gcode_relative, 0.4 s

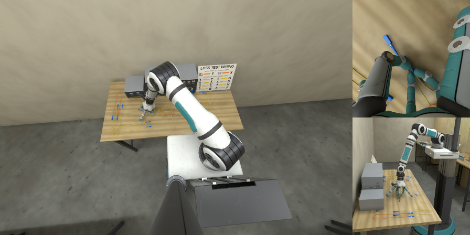R 524 402 5, 6 30 -95, -21 -93 -31, 13, tips 0 -14 133, 113 -37 129, 9 12 133, -9 11 132, -113 -37 129. Base. Camera 2 184 950, 41 -3 -91, -8 -100 0

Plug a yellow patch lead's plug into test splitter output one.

G91 G1 X0.0 Y0.0 Z0.0 A0.0 B0.0 C0.0 S11.2
M100 (thumb) 0.0 1.7 -0.7
M100 (index) 0.0 0.0 -0.5
M100 (middle) -0.4 -1.1 0.2
M100 (ring) -0.2 -0.6 0.4
M100 (little) 0.6 0.2 0.3
